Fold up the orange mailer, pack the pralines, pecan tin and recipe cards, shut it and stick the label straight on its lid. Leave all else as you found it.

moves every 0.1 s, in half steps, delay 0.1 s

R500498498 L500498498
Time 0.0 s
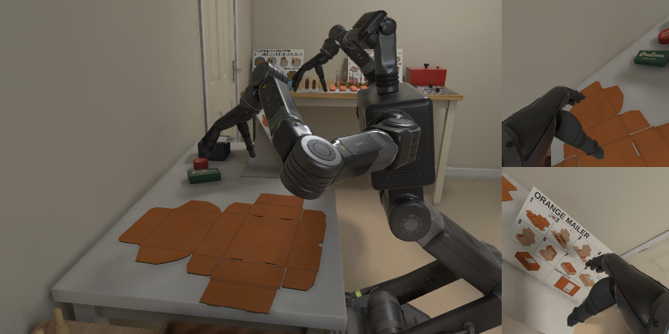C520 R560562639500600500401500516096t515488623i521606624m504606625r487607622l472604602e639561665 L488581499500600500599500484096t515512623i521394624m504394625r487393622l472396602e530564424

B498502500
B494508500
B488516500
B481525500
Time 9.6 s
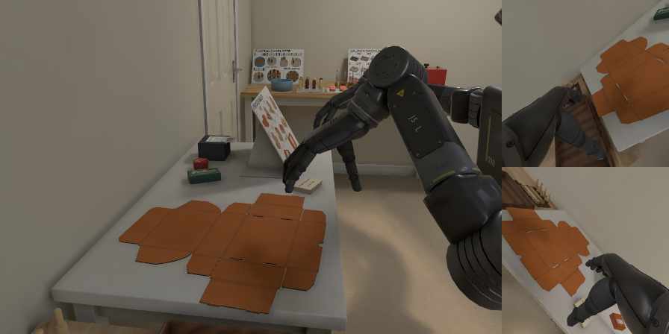C520 R565573512492600503401493492096t515488623i521606624m504606625r487607622l472604602e626556579 L534568413500600500599500484096t515512623i521394624m504394625r487393622l472396602e575564346

R525504492494512485500
R518502495497508490500
hold
hold
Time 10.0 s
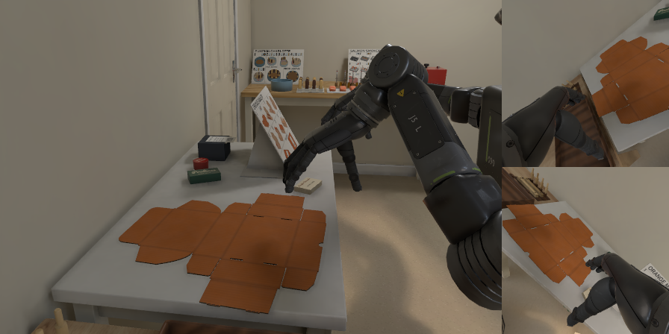C520 R568574511500600500400500498096t515488623i521606624m504606625r487607622l472604602e625556578 L534568413500600500599500484096t515512623i521394624m504394625r487393622l472396602e575564346

hold
hold
hold
R504496497
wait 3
Lt503498501i500498499
Lt530479502i501490496m500493499r500498499
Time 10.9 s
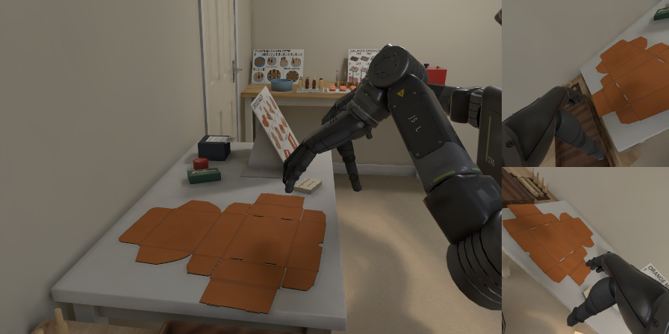C520 R568574511500600500400500498096t515488623i521606624m504606625r487607622l472604602e625556578 L534568413500600500599500484096t515512623i521394624m504394625r487393622l472396602e575564346

Lt556449491i503474485m500482496r499488496l498497498
Lt556421471i505467477m500468489r497480491l494491493
Lt522410454i505472477m500463480r495468480l490485487
Lt490430460m500475485l490482483
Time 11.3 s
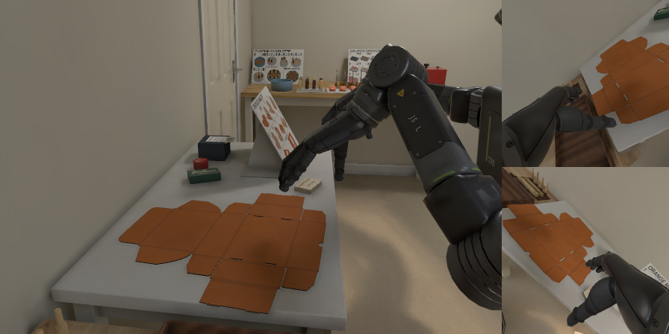C520 R568574511500600500400500498096t515488623i521606624m504606625r487607622l472604602e625556578 L534568413500600500599500484069t577453608i524369609m504369619r486378616l469392600e575564346

Lm500488491l493488488
Lt484486493m501494494r499493493
Lt490494498i500496495l499498496
Rt503502501i500502499 Lr500498497
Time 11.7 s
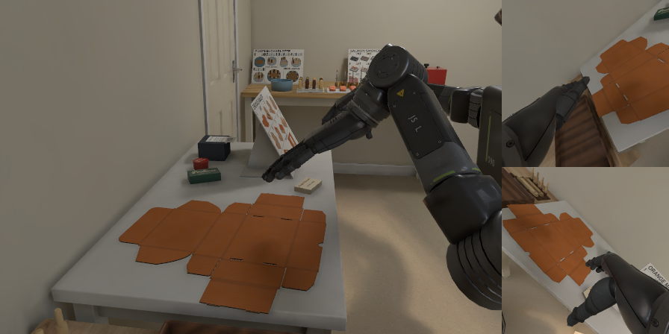C520 R568574511500600500400500498096t515488623i521606624m504606625r487607622l472604602e625556578 L534568413500600500599500484029t559399576i527360601m504349604r482356599l460378586e575564346

Rt530521502i501510496m500507499r500502499 Lt497498499
Rt556551491i503526485m500518496r499512496l498503498 Lt499499499
Rt556579471i505533477m500532489r497520491l494509493 Ll499498498
Rt522590454i505528477m500537480r496532480l490515487
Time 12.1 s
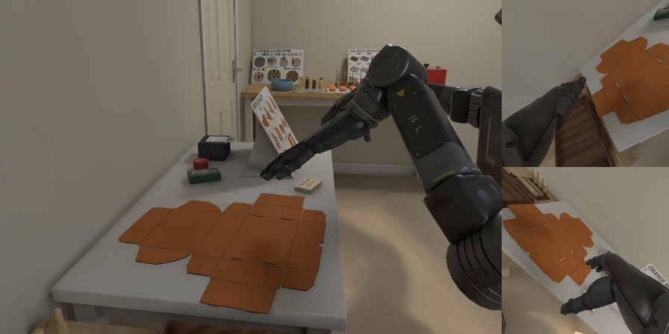C520 R568574511500600500400500498087t558518622i523621617m504619623r487614619l471605602e625556578 L534568413500600500599500484028t556396575i526359601m505347602r482355597l461378587e575564346

Rt490570460m500524485r496525482l490518483
Rm501511491l493512488 Ll500499498
Rt484514493m501506494r499507493
Rt490506498i500504495l499502496 Ll501500500
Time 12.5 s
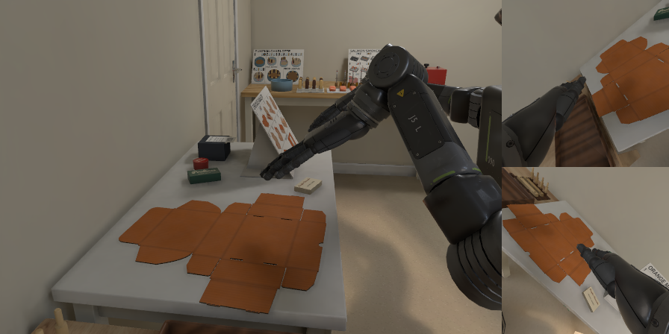C520 R568574511500600500400500498030t563599577i526640602m504649606r483642600l461622587e625556578 L534568413500600500599500484028t556396575i526359601m505347602r482355597l460377585e575564346

R489510506499500496500m500504496r500502498 L490512501500504498500l500501501e503496495
R462534518501498492500t497502499 L464542503497514492500l500501501e507500491
R436558530502496488500t499501499 L440568505494522489500e504512497
R420572534502496486500l499502498 L426582507494526487500
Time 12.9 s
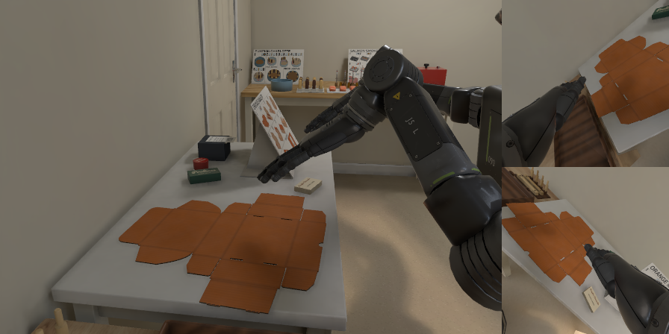C520 R564578513503600500400503497028t556604575i526641601m505653602r483645598l461622587e624558577 L530573413503600499598497479028t556396575i526359601m505347602r482355597l460377585e576565345

R419574537500496486500e482524489 L425586509496526486500
R420572536500496486500 L429586509496526486500
R422570536502496486500l500501498 L430584506494526487500
R422570534502498486500 L430584508494528487500
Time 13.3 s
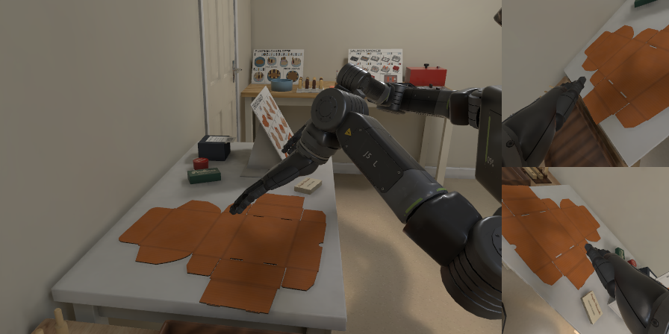C520 R549592520514599501401514494028t556604575i526641601m505654602r483645598l460623585e619563575 L516589415512599494592486463028t556396575i526359601m505347602r482355597l460377585e573570350

R422572534502498488500l501500500 L430584508496526488500
R424574532500498490500l500499501 L432586508496524488500
R433574528500496490500l500499501 L440584507497520490500
R447572522501498492500 L453578507497516494500
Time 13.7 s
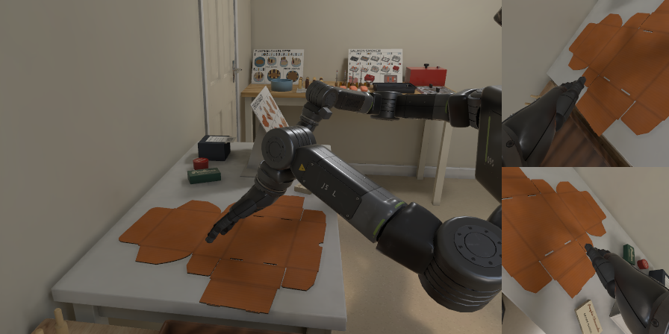C520 R534606527523597501403523493028t556604575i526641601m505654602r483645598l460623585e611568569 L503606416520597488583477449028t556396575i526359601m505347602r482355597l460377585e569574361

R458570516501498496500 L465574507498510498500
R469570511 L473572506
R479560505 L481560505
R490536503 L490536501
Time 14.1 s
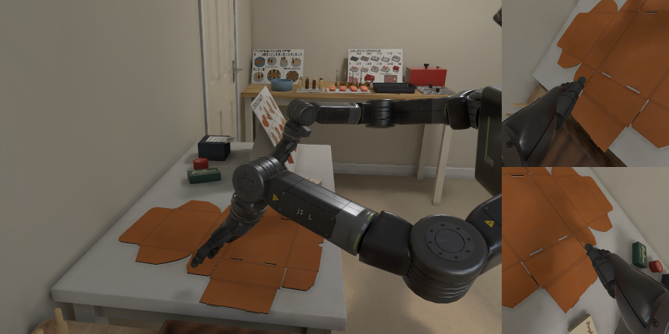C520 R526620530527596502404527492028t556604575i526641601m505654602r483645598l460623585e608573565 L496620417522597485579474445028t556396575i526359601m505347602r482355597l460377585e567578367

hold
hold
R502496498 L502496500500500500500
Re496492499
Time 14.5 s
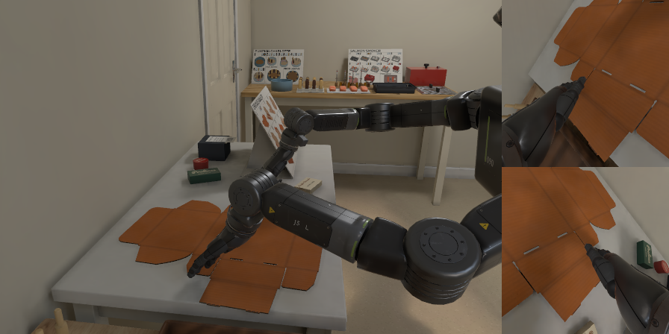C520 R526623530526596502404526492028t556604575i526641601m505654602r483645598l460623585e608574564 L495623418521597485579474445028t556396575i526359601m505347602r482355597l460377585e567579368

hold
L502498500
hold
hold
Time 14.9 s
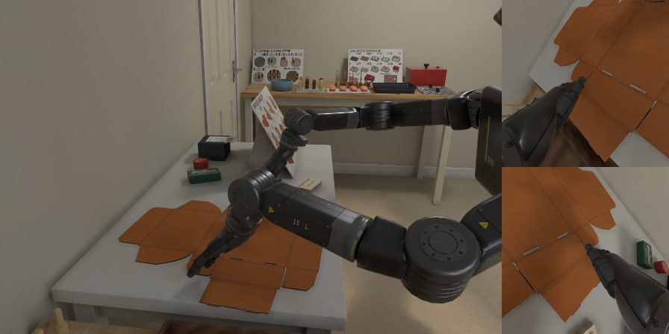C520 R525623530526596502404526492028t556604575i526641601m505654602r483645598l460623585e608573565 L495623418521597485579474445028t556396575i526359601m505347602r482355597l460377585e567579368

hold
hold
L504496499
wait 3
R502500500 L502498498
R500502498 L501502496
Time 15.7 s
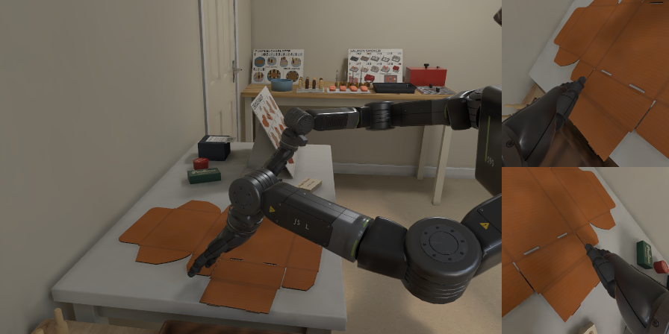C520 R525623530526596502404526492028t556604575i526641601m505654602r483645598l460623585e608573565 L495623418521597485579474445028t556396575i526359601m505347602r482355597l460377585e567579368

R499506496 L499506494
R499508494 L499508494
R499508494 L499508496
R500506498 L502506498
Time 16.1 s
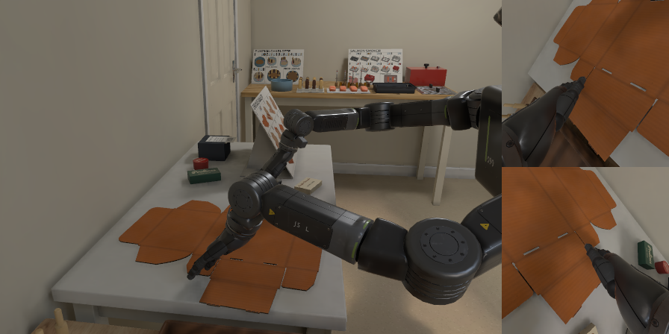C520 R525625530526596502404526492028t556604575i526641601m505654602r483645598l460623585e607574564 L494624417521597485579474445028t556396575i526359601m505347602r482355597l460377585e568580368

R502506500 L502506500
R502506500 L502506500
R502506500 L502506500
R502506500 L502506500
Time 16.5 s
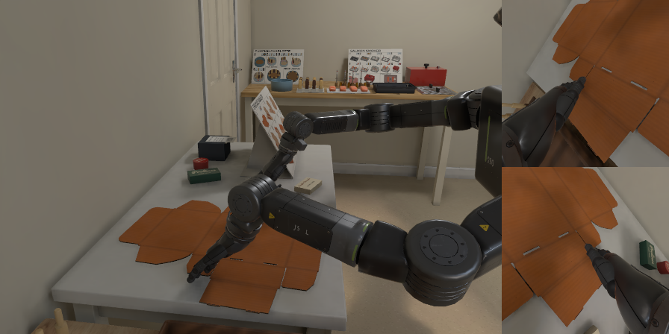C520 R525626529526596502404526492028t556604575i526641601m505654602r483645598l460623585e607575564 L494626417521597485579474445028t556396575i526359601m505347602r482355597l460377585e568580368

R502506500 L502506500
R502506500 L502506500
R502506500 L502506500
R502498500 L502498500
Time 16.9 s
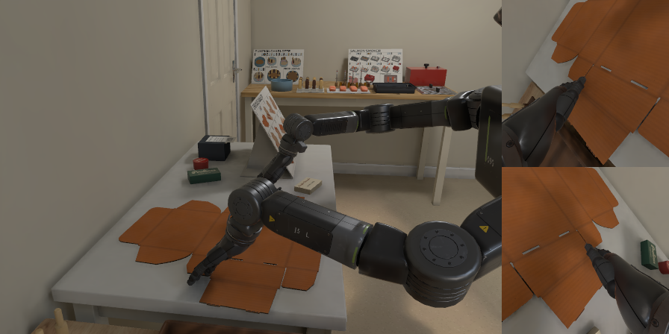C520 R525628529526597502404526492028t556604575i526641601m505654601r483645598l460623585e607575564 L494627417521597485579474445028t556396575i526359601m505347602r482355597l460377585e568581368

Rm500499501 Lm499500500
Rm500499502
Rm500499502 Lm499500501
hold
